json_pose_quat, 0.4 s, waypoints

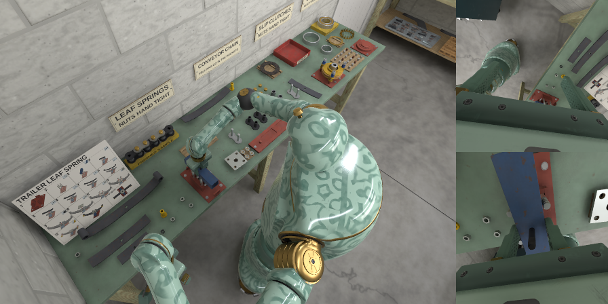R 469 -144 128, 0 0 -100, -51 -86 0, 45. L 382 336 428, 0 -1 -100, 97 -26 0, 110. Base. Camera 189 413 1268, 13 -51 -85, -97 -26 0
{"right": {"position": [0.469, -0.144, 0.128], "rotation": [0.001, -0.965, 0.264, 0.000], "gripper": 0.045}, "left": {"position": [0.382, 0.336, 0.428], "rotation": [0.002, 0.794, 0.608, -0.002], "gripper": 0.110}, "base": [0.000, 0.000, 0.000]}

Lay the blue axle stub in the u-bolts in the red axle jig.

{"right": {"position": [0.469, -0.144, 0.101], "gripper": 0.035}, "left": {"position": [0.381, 0.336, 0.428]}}
